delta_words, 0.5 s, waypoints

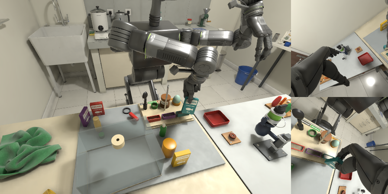R 210 409 483, 11 96 -24, 0 24 97, 11, tips 15 34 124, 23 60 125, 6 60 125, -10 42 56, -22 42 51. L 445 224 585, 0 100 0, -31 0 95, 96, tips 15 12 123, 21 -106 124, 4 -106 125, -13 -107 122, -28 -104 102. Base. Camera 550, 2 64 77, 100 -2 0

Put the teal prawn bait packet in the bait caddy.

R left 11 down 7 away 29 tipnear 2 ccw 17 tipleft 4 close 11t501515495i500492497m500493496r499500501l500500500 L right 0 B500500500
